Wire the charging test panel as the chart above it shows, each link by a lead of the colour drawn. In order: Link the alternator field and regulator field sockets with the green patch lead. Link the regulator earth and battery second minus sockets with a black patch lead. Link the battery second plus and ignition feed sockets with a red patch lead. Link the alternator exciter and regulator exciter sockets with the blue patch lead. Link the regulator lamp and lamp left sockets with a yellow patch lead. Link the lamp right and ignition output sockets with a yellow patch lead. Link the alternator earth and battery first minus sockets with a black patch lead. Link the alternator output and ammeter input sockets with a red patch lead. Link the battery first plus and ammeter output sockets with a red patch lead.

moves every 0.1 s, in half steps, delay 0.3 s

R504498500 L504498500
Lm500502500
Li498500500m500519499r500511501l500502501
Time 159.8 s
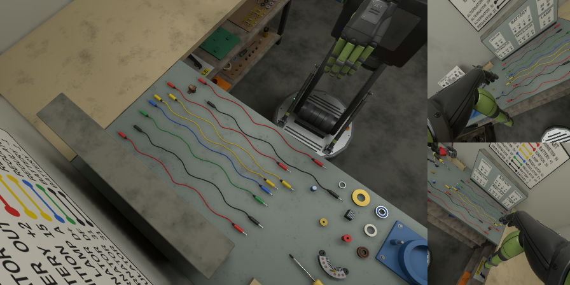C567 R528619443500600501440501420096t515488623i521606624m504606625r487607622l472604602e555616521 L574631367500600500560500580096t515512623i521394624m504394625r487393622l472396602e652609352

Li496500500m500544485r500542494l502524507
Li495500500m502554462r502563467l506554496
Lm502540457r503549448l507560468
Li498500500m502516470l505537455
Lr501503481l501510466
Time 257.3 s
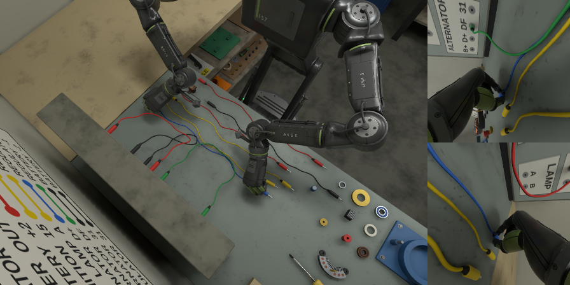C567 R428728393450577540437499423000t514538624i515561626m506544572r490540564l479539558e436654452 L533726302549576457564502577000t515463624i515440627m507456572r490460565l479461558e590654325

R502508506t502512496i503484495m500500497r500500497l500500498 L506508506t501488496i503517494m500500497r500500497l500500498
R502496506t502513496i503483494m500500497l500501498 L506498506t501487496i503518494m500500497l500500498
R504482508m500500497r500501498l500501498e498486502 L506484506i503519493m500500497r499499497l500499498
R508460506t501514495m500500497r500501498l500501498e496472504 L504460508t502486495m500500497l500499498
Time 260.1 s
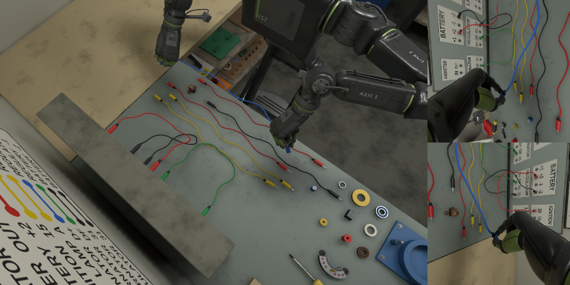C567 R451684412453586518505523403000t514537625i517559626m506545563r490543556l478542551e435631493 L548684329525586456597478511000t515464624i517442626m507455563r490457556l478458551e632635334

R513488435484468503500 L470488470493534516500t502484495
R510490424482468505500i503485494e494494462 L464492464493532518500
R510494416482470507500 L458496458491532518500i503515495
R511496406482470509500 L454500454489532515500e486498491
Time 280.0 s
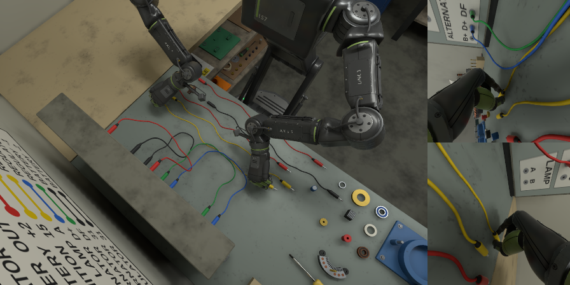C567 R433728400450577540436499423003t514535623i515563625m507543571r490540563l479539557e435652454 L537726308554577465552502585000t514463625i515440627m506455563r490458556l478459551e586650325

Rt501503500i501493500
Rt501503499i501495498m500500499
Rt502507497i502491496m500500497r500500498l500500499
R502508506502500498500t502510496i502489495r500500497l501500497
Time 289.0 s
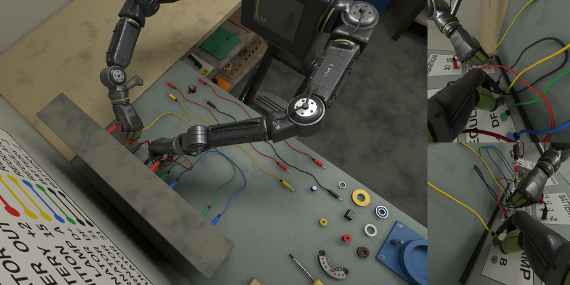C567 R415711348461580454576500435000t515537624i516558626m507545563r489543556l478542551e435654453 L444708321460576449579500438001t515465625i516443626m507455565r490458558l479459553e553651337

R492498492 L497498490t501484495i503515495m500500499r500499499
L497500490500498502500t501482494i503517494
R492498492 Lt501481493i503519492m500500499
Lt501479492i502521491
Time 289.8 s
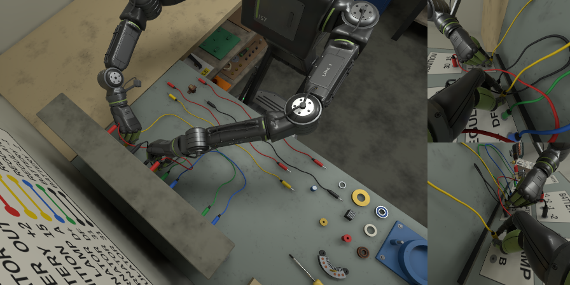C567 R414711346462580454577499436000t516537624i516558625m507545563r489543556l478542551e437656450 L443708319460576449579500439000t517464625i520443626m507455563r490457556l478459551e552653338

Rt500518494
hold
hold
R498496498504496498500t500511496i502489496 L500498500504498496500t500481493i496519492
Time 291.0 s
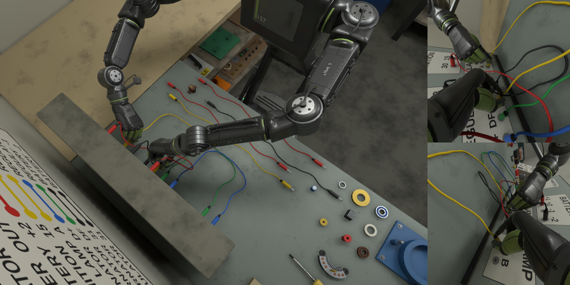C567 R416711350465582454579500438004t516534624i516561626m507545564r490543556l478541551e435655453 L445709322463579450580500440004t515467625i516439625m507456573r490459562l478461556e552650337

R498498494t500505498i500494498m500500501r500500501l500500501 L498498496t500497499i500501500m500500501r500500501
R493498490t501516493i502482492m500500498r500501498l500500499 L495498488t501492497i501506498m500500498r500500499l500500499
R485498483t502521491i503479490m500500497r500500497 L489498479t501487495i502510496r500500497
R477500479t501518493i503483492m500500497r500500497l501500497 L485500471m500500497l501499497
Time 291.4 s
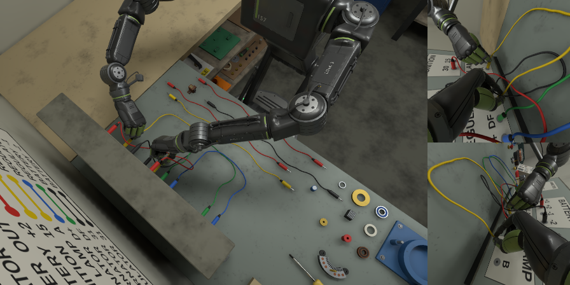C567 R418711351465582455579499439000t516541623i518554625m506543573r490540565l479539558e435654456 L446709324463579451580500440000t515462624i517445624m507456573r490459565l479461558e554648336

R473498475t501515494i502487494m500500497r500500497l501501498 L482500465t500486495i501511496m500500497r500500497l501499498
R473500473t500510496i500491496m500500497l501501498 L482500465t500483494i501513495m500500497r500500497l501499498
R471498472t499501500i499499500m500500497r500500497l500500498 L486502469t501481492i502515493m500500497l500500498
R477502479i500500501m500500497l500500498 Lm500500497r500500497l500500498
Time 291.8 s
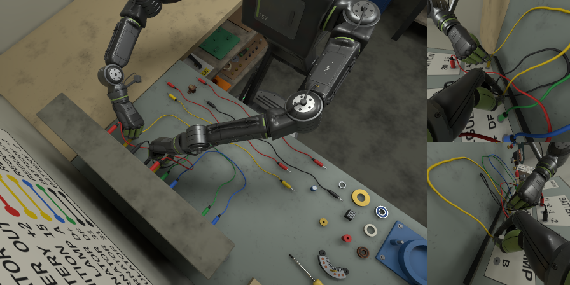C567 R416711350466583455579499439000t517542623i519551624m506544570r490540562l479540556e436655452 L444709322463579451580500440000t517460623i518448623m507456570r490460562l479460556e551652338

R475502479t500503499i500498500m500500497r500501498l500500498 L488500465t500483494i502511495m500500497l500500498
Lt499485494i501510495m500500497r500499497l500499498
Rt499503499i499500500m500501499l500501499 Lt499486495i501509496l500499498
Rt499502499i499501500r499501500l500501500 Lt499487495i501508497m500499498r499499499
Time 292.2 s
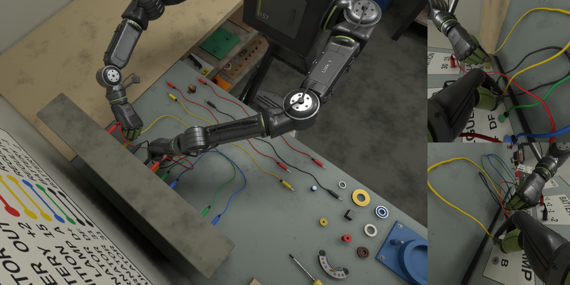C567 R416711349467583455580499439000t516541623i518550624m506544566r490540559l479540553e438656448 L444709322463579452579500439000t518460623i518449623m507456566r490460559l479459553e549654340

Rt499502500m500500501l500500501 Lr499499499
R477500481r500500501 L488500469i501509496
R490498491t499499500i499504501m500499503r500500502l500500502 L497498486t499492497i500504498m500500502r500500501l500501501
R506494504t499493501i498509502m500498504r500500503l501498503 L508494504t498503500i498494501m500500504r500501506l500501503
R517486513t499489501i498512502m500500507r500499504l500498505e484478541 L519480521t498510501i498488502m500503508l501503506
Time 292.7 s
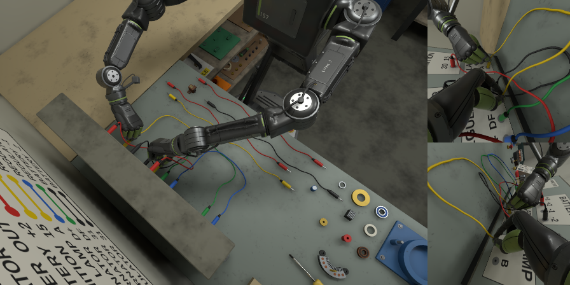C567 R416711349467583456580499439000t517540623i518550623m506545565r490542558l478541552e438657448 L444709322463579452579500439000t517460623i518449623m507455563r490458556l478458551e549654340

R525474523t499490501i498511501m500500506e486472539 L534462532t499510501i498487503m499501508l501502507e529436477
R536460540m500501504r500500502l500500503 L566452537498498500500t500508501r500500502e547428472
R545454554500504502500r500500502 L595450531498496500500t500503500m500499503r500500502e572438466
R543464552502516500500r500500502l501500501 L601468513498484500500i500500499m500500502r500500502e576470468
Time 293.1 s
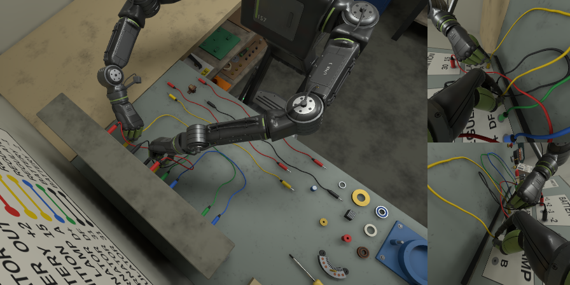C567 R416711349465582455579500439001t516535624i516559625m506543570r490541561l479539556e435654454 L445709322463579450580500440000t515465624i516443624m507456567r490459561l478460554e553648336

R536476542504528498500 L594486493498472500500i500501500r500500502
R530488536508534494500r500499501 L585496478498468500500r500500502
R526492533512536493500r500499501 L582502472498466500500
R524492533516536493500 L579502474496466500500
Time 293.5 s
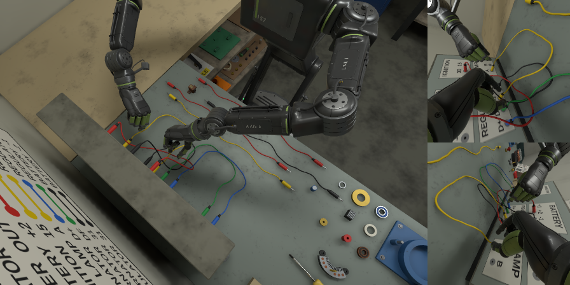C567 R424703360462582457575500434010t515529624i515564625m506544574r490541564l479539559e432645466 L461700329465578447583499444010t515471624i515435625m506457573r490459564l479461559e567636330

R526494533516534493500 L579500478496468500500
R526496533518534493500 L577500480496470500500
R524496531518534493500e505474486 L575504480496470498500e540506496
R522500531518534495500 L575504478496468498500e536504498
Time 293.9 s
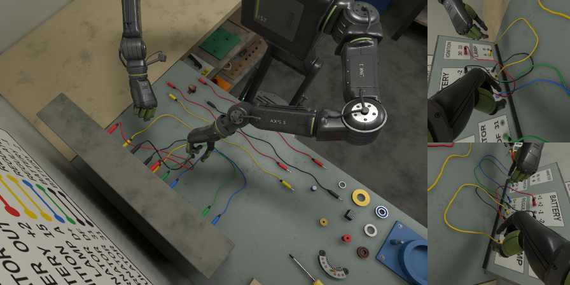C567 R429701368457587475556504417010t515529624i515564625m506544574r490540566l479539559e433634471 L480700324479577439594499466010t515471624i515436626m506457574r490459566l479461559e582641325

R524502531518534499500 L577504478494466500500e538506498
R526506533516536503500 L581506480494466500500
R526506535512536505500 L583504480496466498500
R528508538508536508500 L581504480496466498500
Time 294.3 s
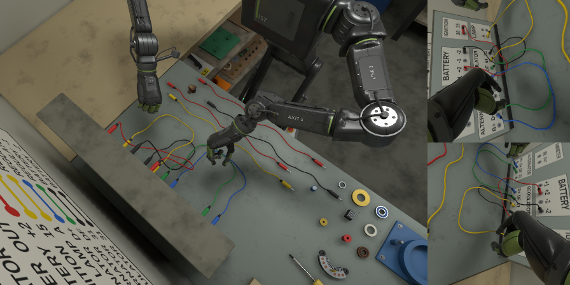C567 R434701376457590498534514407010t515529624i515564625m506544574r490540566l479539559e433629469 L498701319495575434599498489010t515471624i515436626m506457574r490459566l479461559e593642324

R526510535503536514500 L577502482496466500500
R524514533499534516500 L575506486496466500500
R524514533495532518500 L571506488496468498500e524504503
R522514531493532520500 L565508487496470498500e518500503
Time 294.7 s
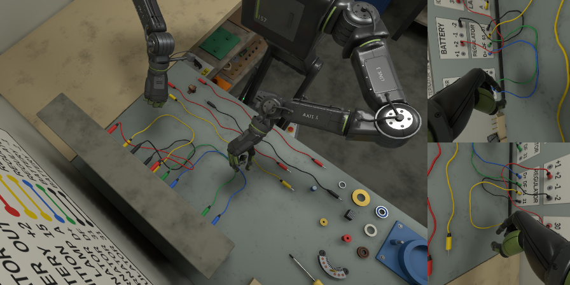C567 R440703384456588518507524403010t515529624i515564625m506544574r490540566l479539559e434627466 L516702315512573433599497515010t515471624i515436626m506457574r490459566l479461559e603645325

R521516527491532518500 L561508487494470500500
R519518527489532517500 L561512489496470498500
R519520525487532517500e506520454 L557514491496470498500
R517524523489534515500e511524446 L552520493496470500500
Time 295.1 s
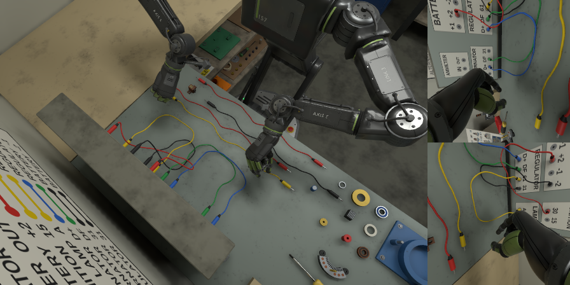C567 R444706392450582528480520404010t515529624i515564625m506544574r490540566l479539559e435628460 L533704312529571436592498539010t515471624i515436626m506457574r490459566l479461559e609646326

R513526519491534514500 L546526492496470500500
R509530515491532512500 L538532494496470498500
R506532508494530508500 L526536497496472498500
R502530504498522504500 L512538501498480500500
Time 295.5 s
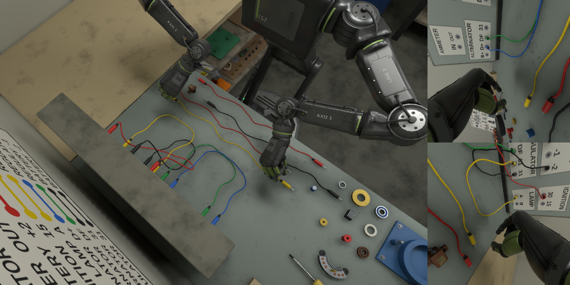C567 R448710397448579533454507411010t515529624i515564625m506544574r490540566l479539559e436633451 L546708310543569442581499559010t515471624i515436626m506457574r490459566l479461559e612649326

R500528502500512502500 L504538502498488500500
R500520502500506500500 L500530502
R500512502 L498520502
R500504500
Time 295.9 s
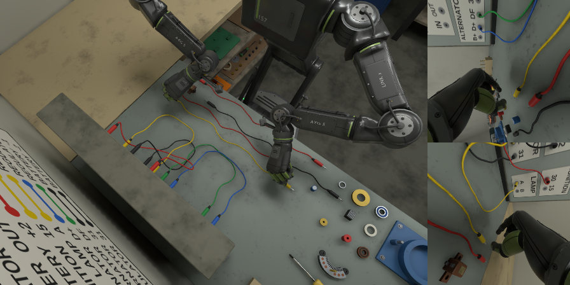C567 R449717399451577541436500423010t515529624i515564625m506544574r490540566l479539559e438641443 L552716309554567450568500574010t515471624i515436626m506457574r490459566l479461559e609654326

hold
L500498502
Le498494498
hold
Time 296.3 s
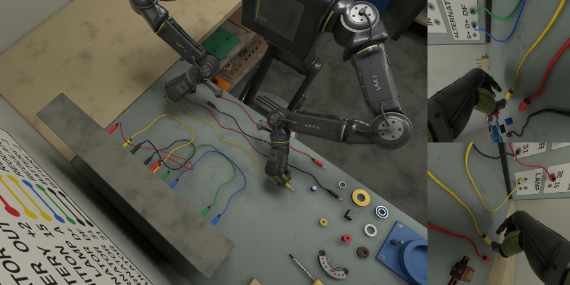C567 R449721399452577542434500425010t515529624i515564625m506544574r490540566l479539559e439644442 L552721309556567451566500575010t515471624i515436626m506457574r490459566l479461559e607657326

hold
hold
hold
R500498504 L500498504
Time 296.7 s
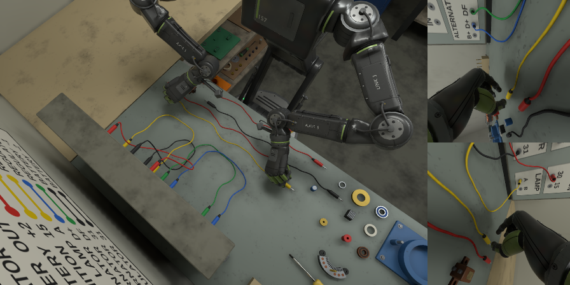C567 R449721399452577542434500425010t515529624i515564625m506544574r490540566l479539559e439644441 L552721309556567451566500575010t515471624i515436626m506457574r490459566l479461559e607657326

R498500504 L498498504
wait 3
R500512504500500502500 L502508500
R500528506500498502500e502514494 L504520498
R500532506e504516492 L504524500
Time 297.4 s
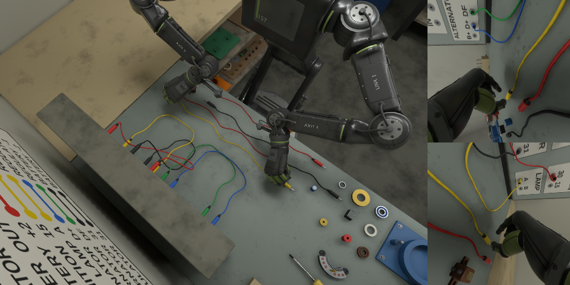C567 R449721399452577542434500425010t515529624i515564625m506544574r490540566l479539559e439644442 L552721309556567451566500575010t515471624i515436626m506457574r490459566l479461559e606657326

R500526502e504514492 L502522502
R500518502 L500518502
R500512502 L500512502
Rt501501500
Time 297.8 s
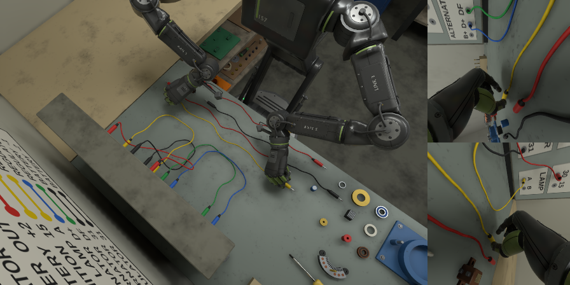C567 R449726400451576542435500424010t515529624i515564625m506544574r490540566l479539559e439646441 L553725308556567451566500575010t515471624i515436626m506457574r490459566l479461559e606658326

Rt502508498i501493498m500500499r500500499l500501499 L500506502i500499500
Rt503514496i502487496m500500497r500500497l500500497
Rt503517495i503484495l501500497 Lt502500501
Rt502510497i502489497m500500497r500500497l501501497 Li500499500
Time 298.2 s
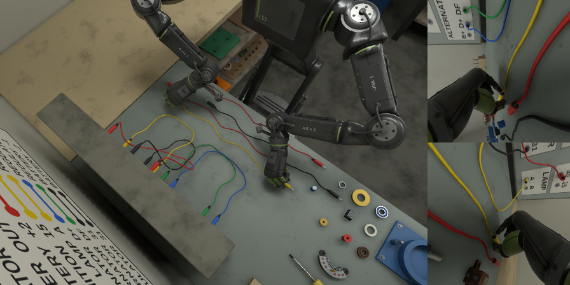C567 R449728400451576542435499424010t513529624i515565625m506544574r490540566l479539559e440648440 L552727308556567450566501575009t514471624i515436626m506457574r490459566l479461559e605660327

Rt501502500i501496499m500500497r500500497l501501497
Rm500500497 Lt502495500i500503500
R504508504t501503500i501494499m500500497r500500497l500500498 Lt502493500i501504500
Rm500500497l500500498 Li501505500
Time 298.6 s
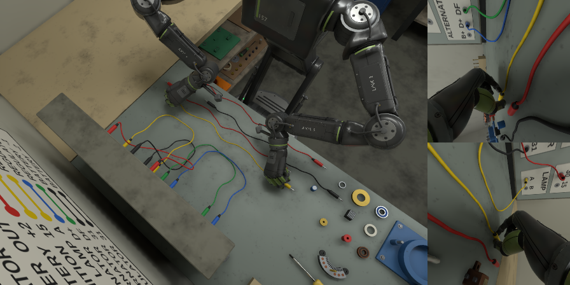C567 R448728400450576541435499424000t515537622i516560624m507544571r490540563l479539556e440648440 L552727308556566450566501575010t513471625i515437625m506457574r490459566l479461559e605660327

Rm500500497r500501497l500500498 Lt502493500i501506500
R502508506t501505498i501493498m500500497l500501498 Lt502494500i501506500
L504508504t501494499i501508499
Rm500501498r499501499 Li501506498
